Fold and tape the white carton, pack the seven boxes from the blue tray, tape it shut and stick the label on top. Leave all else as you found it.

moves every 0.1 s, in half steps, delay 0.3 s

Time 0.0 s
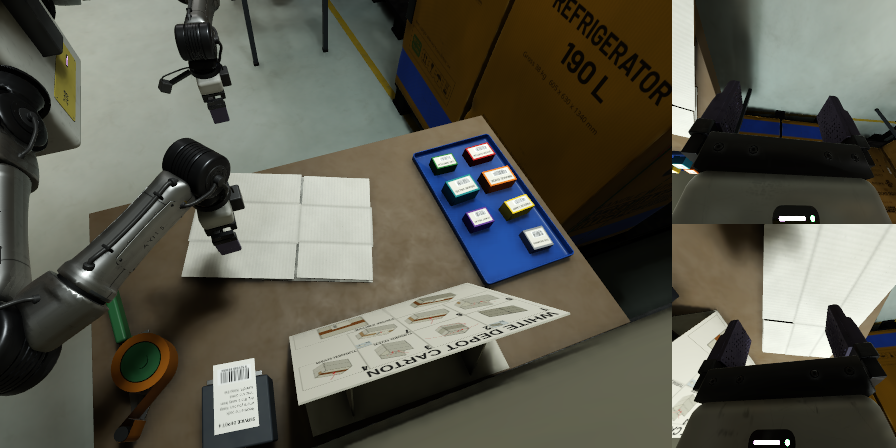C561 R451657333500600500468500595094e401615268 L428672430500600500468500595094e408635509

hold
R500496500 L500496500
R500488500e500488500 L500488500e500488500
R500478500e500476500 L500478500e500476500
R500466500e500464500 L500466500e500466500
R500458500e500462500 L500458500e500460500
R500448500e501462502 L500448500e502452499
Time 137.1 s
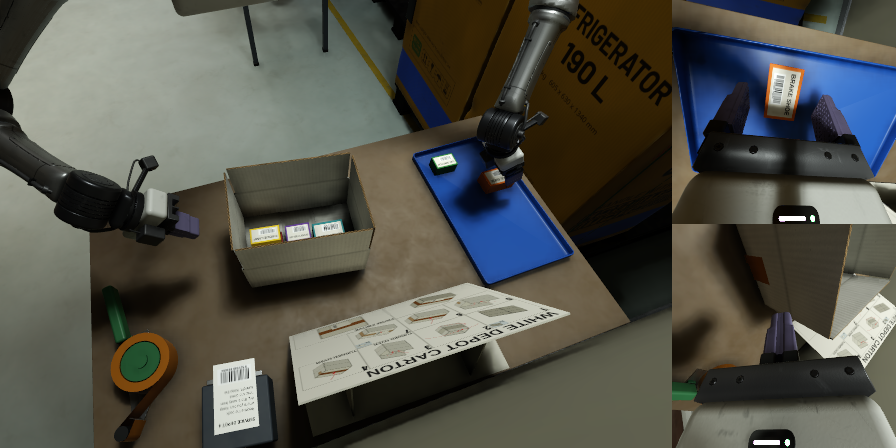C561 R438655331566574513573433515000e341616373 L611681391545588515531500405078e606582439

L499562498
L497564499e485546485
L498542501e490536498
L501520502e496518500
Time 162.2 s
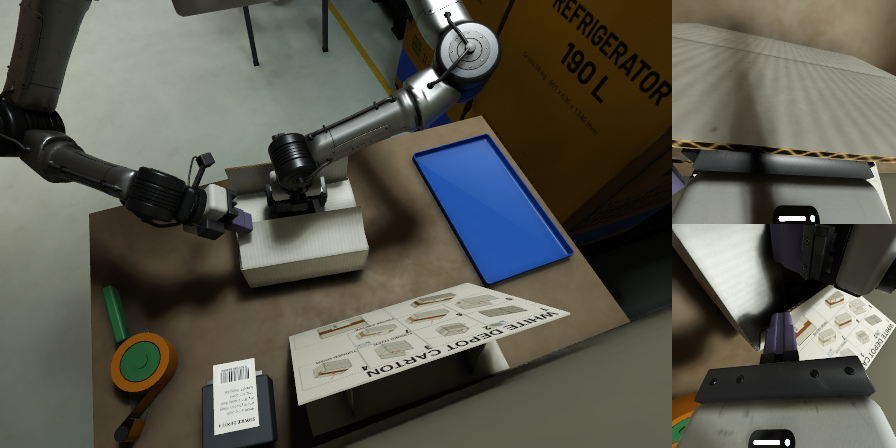C561 R462659336566574513572433515000e359629369 L483671357497599517598500518094e556599380

hold
hold
hold
L500468500498504501500e508474494
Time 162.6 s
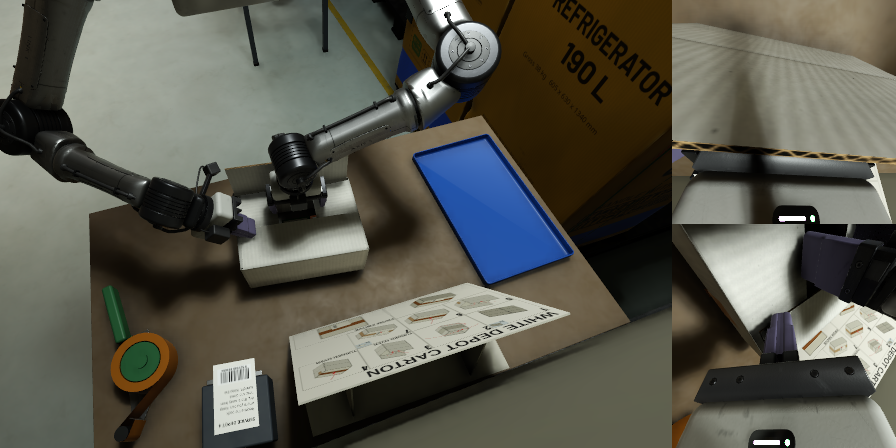C561 R461669339566574513572432515000e359632373 L483671357497599517598500518094e556599380

L500436500493508504500
R497510499 L502430495485518506500
R497512499 L502448495479524507500
L499456494475528509500
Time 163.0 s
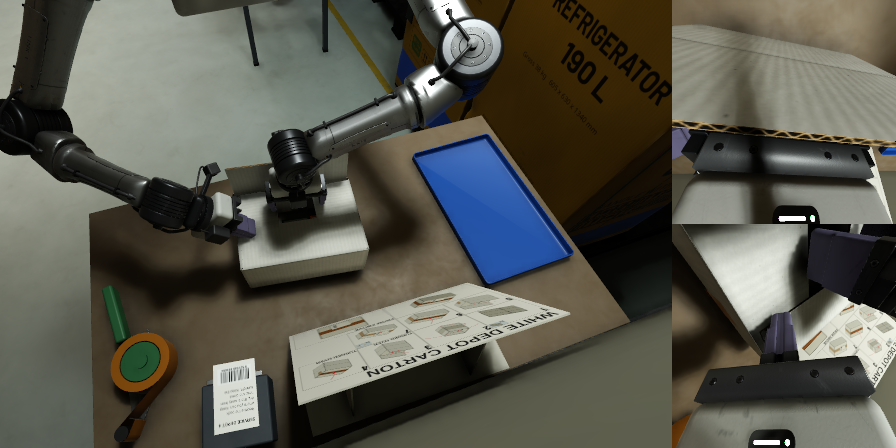C561 R461669339566574513572432515000e359632373 L483667357497599515599501516094e556597379

R497512499 L499458494475528509500
L497458495475528509500
L497458495474528507500
L495458496474528507500
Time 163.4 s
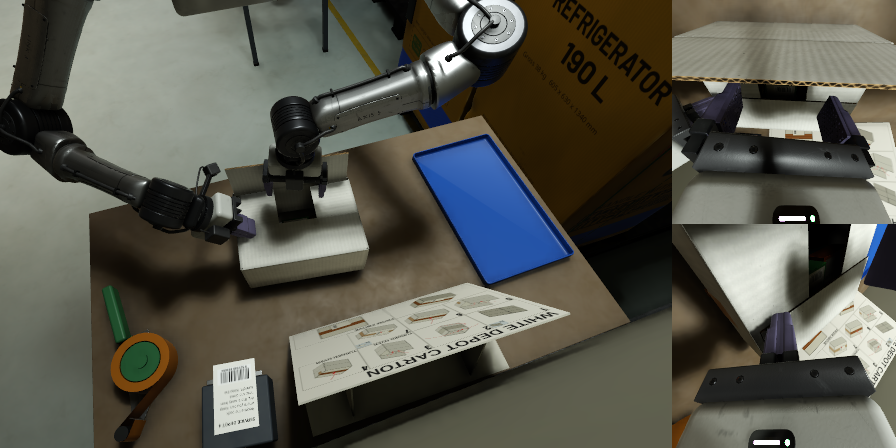C561 R461669339567574513572432515000e359632373 L483656356493600501600507498094e561589379

L494460497475528509500e519472506
Re500498496 L484464500475528509500
L475468504475528509500
L466478509475528509500
